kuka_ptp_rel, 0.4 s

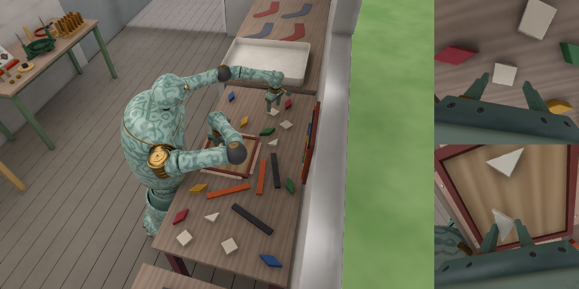R joints 112 7 -100 120 121 -94 72, 342 17 71, 0 -1 -100, 92 -38 1, 37. L joints 103 31 -97 48 127 -103 0, 668 324 60, -1 -1 -100, -75 -67 2, 73. Torso joints 220. Base. Camera 400 -1021 1242, -5 67 -74, 100 -3 -9

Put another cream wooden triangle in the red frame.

R: PTP_REL {A1 -0.74, A2 -7.71, A3 -0.40, A4 -2.55, A5 -1.17, A6 0.99, A7 1.94}
R: GRIP(31.3)
L: PTP_REL {A1 -0.20, A2 -0.85, A3 0.08, A4 -1.63, A5 -0.41, A6 -0.12, A7 -1.14}
